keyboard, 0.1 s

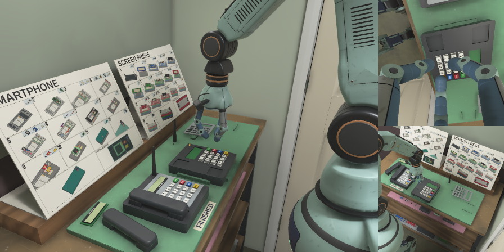R 78 363 747, 0 100 0, -43 0 90, 23, tips 0 -20 146, 17 10 147, -17 10 147. Base. Camera 526, 1 41 91, 100 -2 0

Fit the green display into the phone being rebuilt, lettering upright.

> r3 z7 thumb 0 -7 1 index 6 4 0 middle -6 4 0
